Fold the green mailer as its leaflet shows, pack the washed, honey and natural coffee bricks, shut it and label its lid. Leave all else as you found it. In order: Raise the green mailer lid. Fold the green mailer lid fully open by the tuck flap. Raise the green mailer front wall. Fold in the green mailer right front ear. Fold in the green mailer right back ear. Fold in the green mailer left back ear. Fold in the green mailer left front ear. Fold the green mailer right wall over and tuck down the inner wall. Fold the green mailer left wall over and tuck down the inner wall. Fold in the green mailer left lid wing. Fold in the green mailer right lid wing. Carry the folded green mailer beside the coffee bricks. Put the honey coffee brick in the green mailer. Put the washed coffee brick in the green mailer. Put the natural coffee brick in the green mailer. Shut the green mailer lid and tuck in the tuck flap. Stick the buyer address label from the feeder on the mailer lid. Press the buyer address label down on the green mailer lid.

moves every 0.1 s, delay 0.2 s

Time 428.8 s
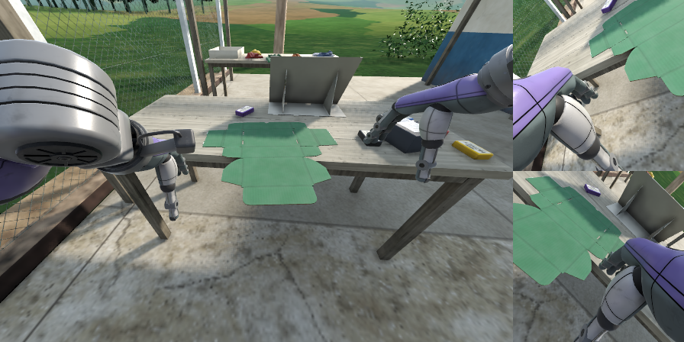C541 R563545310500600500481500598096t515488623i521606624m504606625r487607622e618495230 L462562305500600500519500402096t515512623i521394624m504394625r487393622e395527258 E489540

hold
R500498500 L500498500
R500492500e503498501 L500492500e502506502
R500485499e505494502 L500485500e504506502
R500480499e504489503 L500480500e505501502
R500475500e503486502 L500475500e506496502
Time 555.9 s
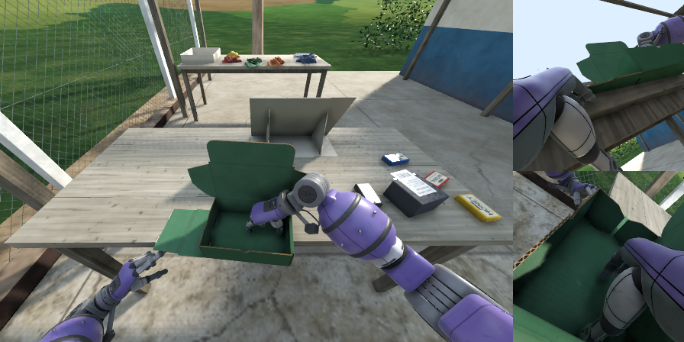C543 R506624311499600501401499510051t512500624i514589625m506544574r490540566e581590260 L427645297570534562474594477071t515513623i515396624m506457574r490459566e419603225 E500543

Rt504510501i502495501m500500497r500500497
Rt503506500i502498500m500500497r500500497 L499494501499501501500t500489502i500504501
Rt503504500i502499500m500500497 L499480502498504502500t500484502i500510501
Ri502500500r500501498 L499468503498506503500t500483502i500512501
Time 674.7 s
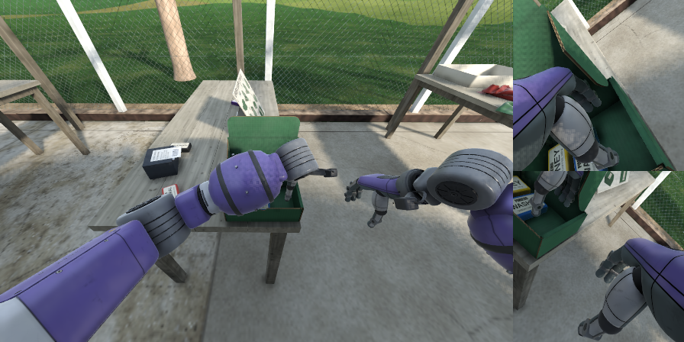C543 R569596311501600493479507598068t515506625i521589625m504588625r488589621e617566233 L525606339500600499499499400068t515495625i521411626m504412625r488411622e455572286 E500543

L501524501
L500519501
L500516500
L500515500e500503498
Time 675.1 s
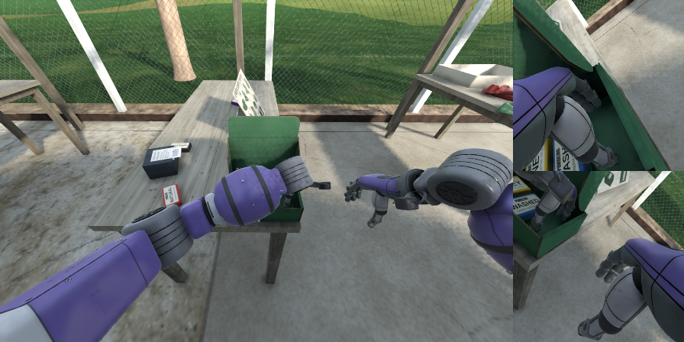C543 R569596311501600493479507598068t515506625i521589625m504588625r488589621e617566233 L525617340500600500499500400068t515495625i521411626m504412625r488411622e456576284 E500543

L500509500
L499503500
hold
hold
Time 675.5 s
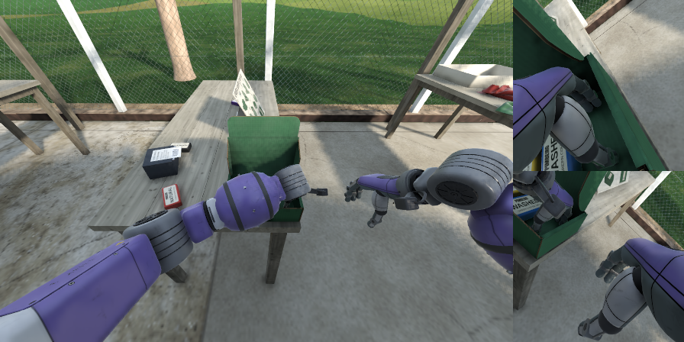C543 R569596311501600493479507598068t515506625i521589625m504588625r488589621e617566233 L525622340500600500499500400068t515495625i521411626m504412625r488411622e456578282 E500543

L500489499t500504500i500497500m500496500r500497500
L500477498t500509500i500491500m500491500r500491500
L499468498t500514499i500489500m500486500r500486500
L497465496t500515498i500485498m500484499r500487499
L494464490498501500500m500489499r500490499e493488508
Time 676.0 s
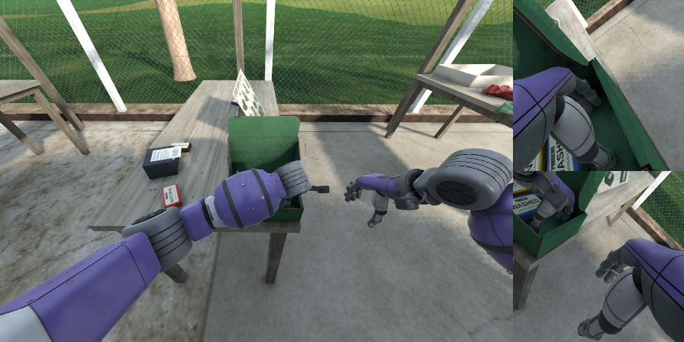C543 R569596311501600493479507598068t515506625i521589625m504588625r488589621e617566233 L525618339500600500499500400075t515498625i521408626m504408625r488407622e456577283 E500543

L491466482496502500500e489489507
L485476469493504501500e483495503
L479488461491506501500r500499500e472494503
L468496467491507501500e458487503
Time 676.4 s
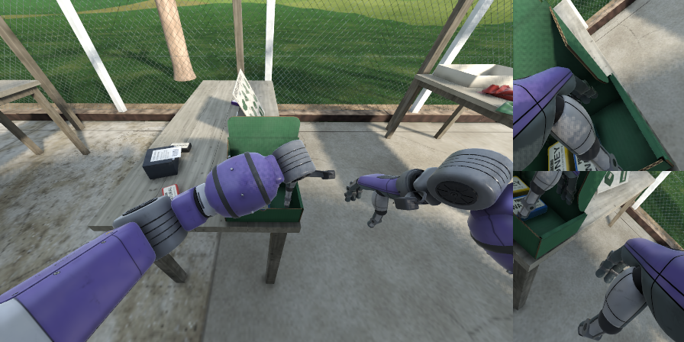C543 R569596311501600493479507598068t515506625i521589625m504588625r488589621e617566233 L523603335501600498497498400096t515513623i521393624m504393625r487393621e453573286 E500543

L456498478493506501500e449488498
L450500490496506500500e448494490
L447501496497506500500e447497484
L447500499498505500500e449495481
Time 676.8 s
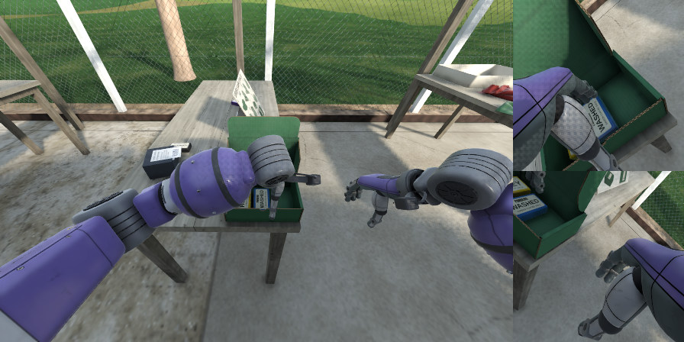C543 R569596311501600493479507598068t515506625i521589625m504588625r488589621e617566233 L510599322499599488489487401096t515513623i521393624m504393625r487392621e437569287 E500543

L447500500499505501500
L446501500499505501500
L447500501500504500500
L446499505500500500500
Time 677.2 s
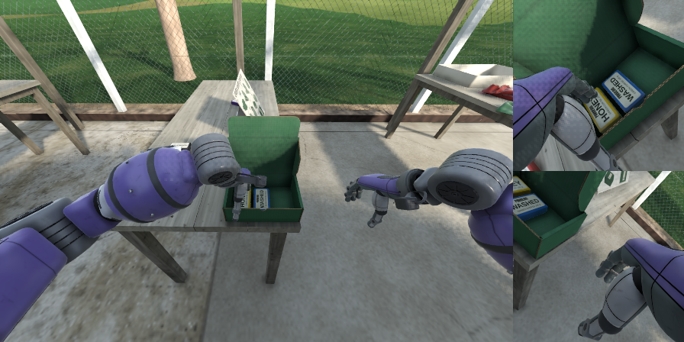C543 R569595311501600493479507598068t515506625i521589625m504588625r488589621e617566233 L487599321497599485481485403096t515513623i521393624m504392625r487392621e415567278 E500543

L448499509501495500500
L453498514502490501500
L457498518503485501500
L462497520504482501500
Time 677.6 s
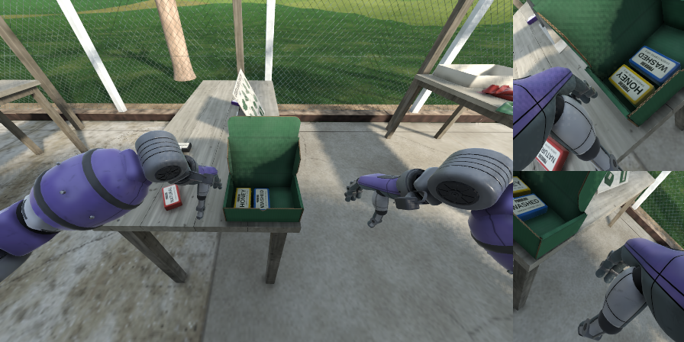C543 R569595311501600493479507598068t515506625i521589625m504588625r488589621e617566233 L465599323497599486481486403096t515513623i521393624m504392625r487392621e398562267 E500543

L464497520504482501500
L466498520504482501500
L466497520504482500500
L466497520504482500500
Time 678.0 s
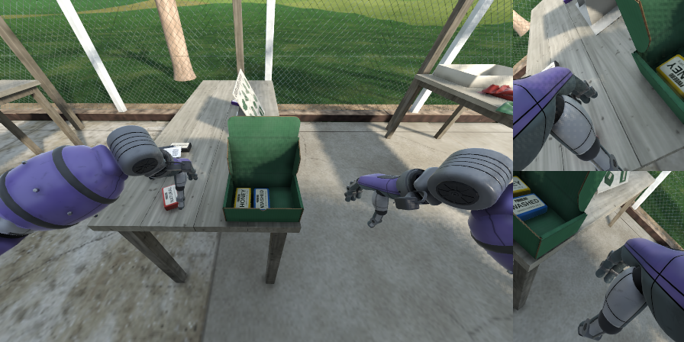C543 R569595311501600493479507598068t515506625i521589625m504588625r488589621e617566233 L448598331499600490504490401096t515513623i521393624m504392625r487392621e393560262 E500543

L467498520504482501500
L467498520504482501500
L469497519504483501500
L481498511503489501500
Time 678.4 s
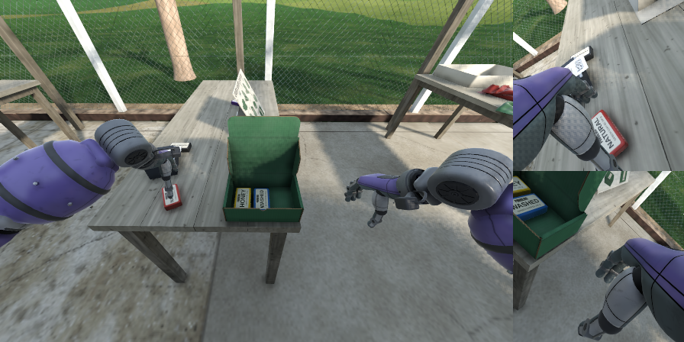C543 R569595311501600493479507598068t515506625i521589625m504588625r488589621e617566233 L433597340501600496530496405096t515513623i521393624m504392625r487392621e392559261 E500543

L494499504
hold
hold
L501518502t500502499i500498499m500498499r500498499
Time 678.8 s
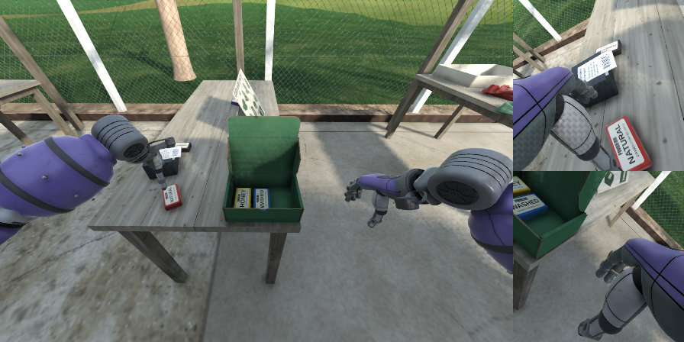C543 R569595311501600493479507598068t515506625i521589625m504588625r488589621e617566233 L425596345500600500546500411096t515513623i521393624m504392625r487392621e392559262 E500543

L502535503t500508495i500491495m500492496r500492495
L502543502i500490495
L501540502e504511496
L501535501
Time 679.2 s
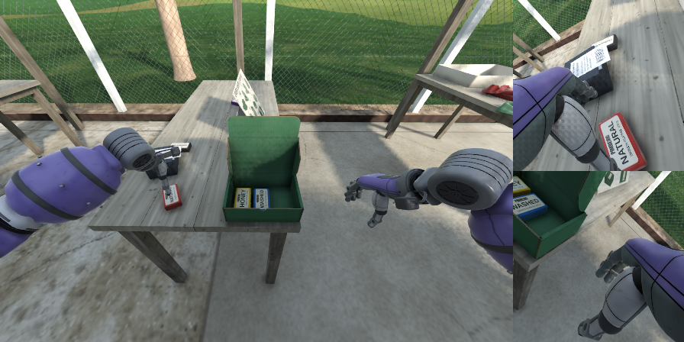C543 R569595311501600493479507598068t515506625i521589625m504588625r488589621e617566233 L425605346500600500545500411096t515517621i521391623m504388622r487388619e393562261 E500543

L500530500
L500524499
L500520499
L500512500
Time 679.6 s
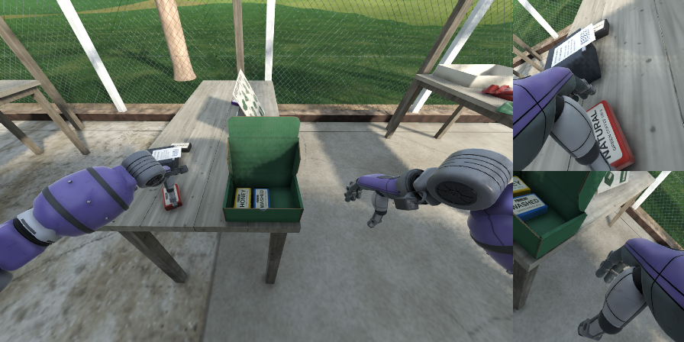C543 R569596311501600493479507598068t515506625i521589625m504588625r488589621e617566233 L425619346500600500545500411096t515521618i521387621m504385621r487384616e396567260 E500543

L500504500500501500500
hold
hold
Lt500498502i500506503m500504502r500502502
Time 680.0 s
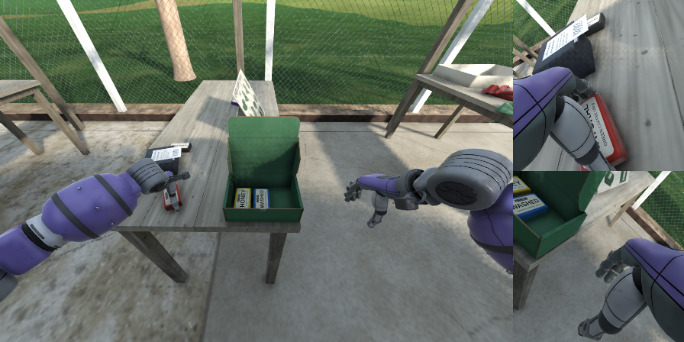C543 R569596311501600493479507598068t515506625i521589625m504588625r488589621e617566233 L425624346500600500545500411096t515521618i521387621m504385621r487384616e396569260 E500543

Lt500492505i500515505m500510505r500508505
Lt500489506i500518504m500513505r500512505
Lt500487505i501501501m500513503r500513504
Lt501499500m500512501r500512501
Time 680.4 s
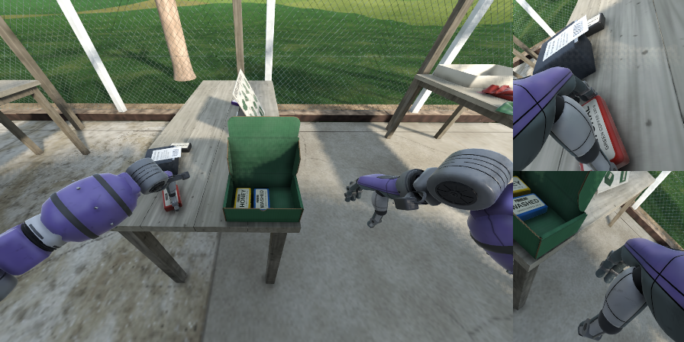C543 R569596311501600493479507598068t515506625i521589625m504588625r488589621e617566233 L425624346500600500545500410096t515518621i521397625m504391624r487388619e396569259 E500543

Lm500511500r500511500
Lt500496502i500507502m500499500r500505500
Lt499483505i499509502m500498500r500501500
Lt499472506i499512502m500499500
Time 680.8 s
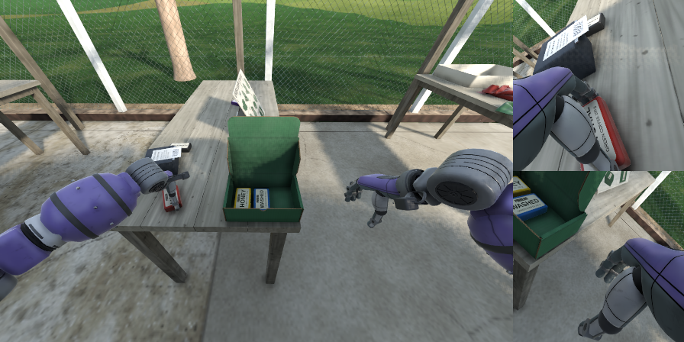C543 R569596311501600493479507598068t515506625i521589625m504588625r488589621e617566233 L425624346500600500545500410096t516518621i521396625m504403626r487403621e396569259 E500543

Lt500470506m500505500r500501500
Lt500473505
Lt501481504i500508502m500502500
Lt501480505i500509502
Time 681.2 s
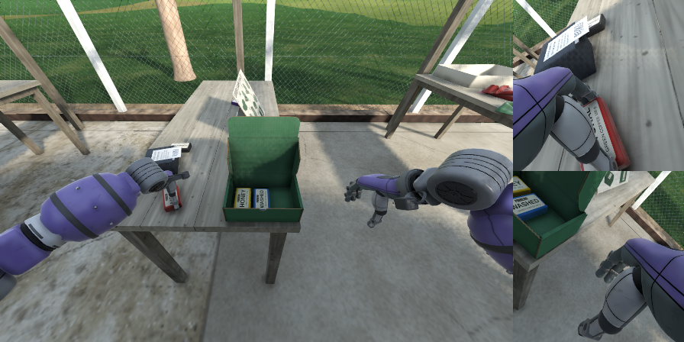C543 R569596311501600493479507598068t515506625i521589625m504588625r488589621e617566233 L426623346500600500545500410096t514515622i521399626m504402626r487402621e396569260 E500543

hold
L500502500
Lt500484504i500504501m500499500
L500499500t500489503i500502501r500501500
L500494500
L500490500
